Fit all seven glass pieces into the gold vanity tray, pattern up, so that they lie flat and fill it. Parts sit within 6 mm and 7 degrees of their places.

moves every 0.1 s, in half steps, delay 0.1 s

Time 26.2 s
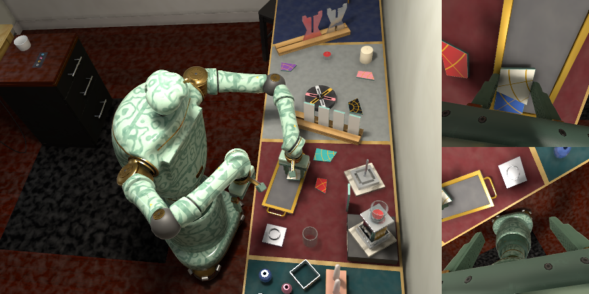C555 R465854435499600500457500410110e411800388 L511903484500600500407500536054e497843555

hold
L500500500
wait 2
L500500502
L500502502500500498500
L500506502
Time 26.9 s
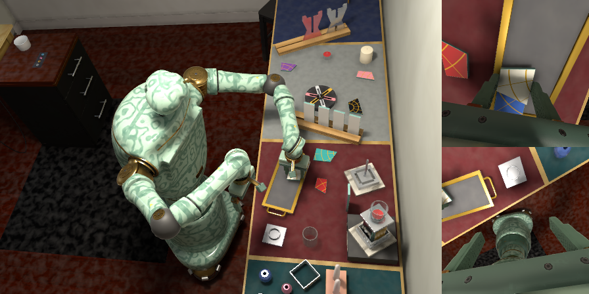C555 R465854435499600500457500410110e411800388 L511903484500600500407500536054e497844555

L498508502
L498506502
L500506500
L500506500
L498506500
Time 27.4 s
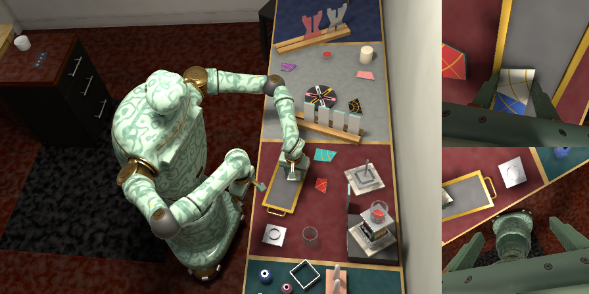C555 R465854435499600500457500410110e411800388 L511905484500600500407500536054e497845555

hold
hold
hold
L500498502500500500510
L500498502500500500507
hold
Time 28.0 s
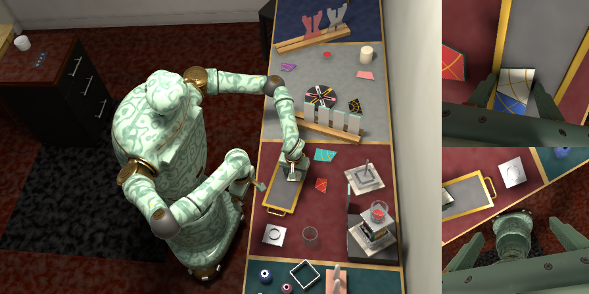C555 R465854435499600500457500410110e411800388 L511906484500600500407500536064e497845555

L500494500
L499476506
L497458516
L492444545
L489438577500498500503
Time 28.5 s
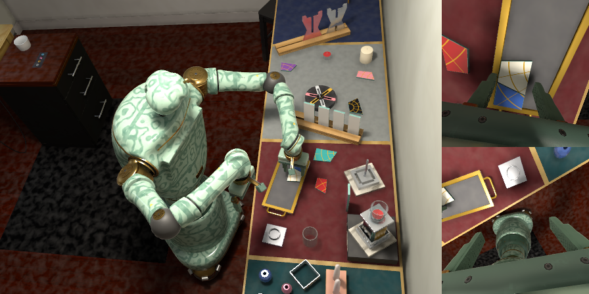C555 R465854435499600500457500410110e411800388 L511900487501600500407500536061e498842557

L487448604502496502500
L484466617502490502500
L483480623502478500500
L483488625502466500500
L483494625502458502500
